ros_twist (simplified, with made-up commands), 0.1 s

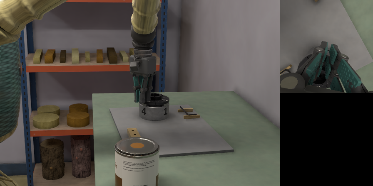R 602 41 96, 1 0 -100, -60 80 -1, 8. Base. Camera 300 -1291 517, 21 94 -29, 98 -21 2

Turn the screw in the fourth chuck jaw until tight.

twist: {linear: {x: -0.015, y: 0.048, z: 0.000}, angular: {x: 0.01, y: 0.06, z: -2.02}}
gripper: {position: 0.005}
cmd_vel: {linear: {x: 0.000, y: 0.000}, angular: {z: 0.00}}
